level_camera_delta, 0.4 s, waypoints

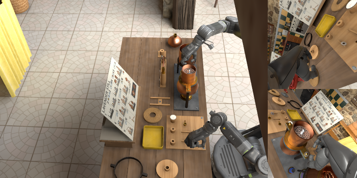R 263 1404 1430, -1 100 0, -91 -1 -42, 17, tips 17 24 106, 17 69 108, 7 43 74, -10 41 66, -21 39 60. L 245 1507 887, -3 93 -38, 100 -1 -9, 14, tips 17 -27 106, 18 -68 108, 6 -44 74, -10 -40 66, -22 -39 60. Base. Camera 1636, -4 75 66, 100 5 0

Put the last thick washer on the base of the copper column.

R500448500500500500501t500500500i500500500m500500500r500500500l500500500 L499546608486500499501t500500500i500500500m500500500r500500500l500500500 B500500500
